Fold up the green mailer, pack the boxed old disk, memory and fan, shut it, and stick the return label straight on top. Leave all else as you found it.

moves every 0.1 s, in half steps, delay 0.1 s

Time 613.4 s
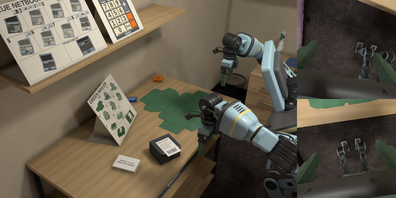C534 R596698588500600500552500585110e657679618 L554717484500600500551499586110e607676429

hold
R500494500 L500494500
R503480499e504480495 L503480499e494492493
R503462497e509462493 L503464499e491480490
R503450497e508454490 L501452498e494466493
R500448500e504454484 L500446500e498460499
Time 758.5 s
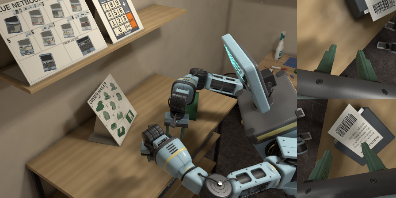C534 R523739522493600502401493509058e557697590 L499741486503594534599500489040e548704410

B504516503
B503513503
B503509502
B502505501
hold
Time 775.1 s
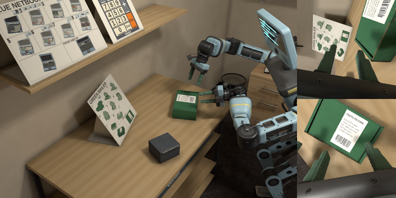C534 R561728634471594483450500587070e629697697 L567734602405524521524597495040e610732515

hold
hold
hold
hold
hold
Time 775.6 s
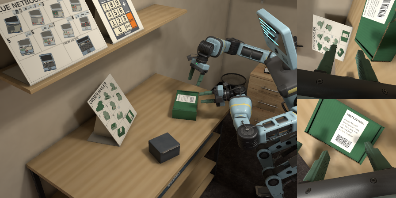C534 R561728634471594483450500587070e629697697 L567734602405524521524597495040e610732515

hold
hold
hold
hold
hold
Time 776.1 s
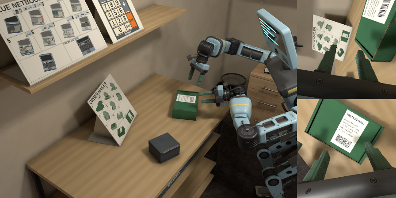C534 R561728634471594483450500587070e629697697 L567734602405524521524597495040e610732515

done
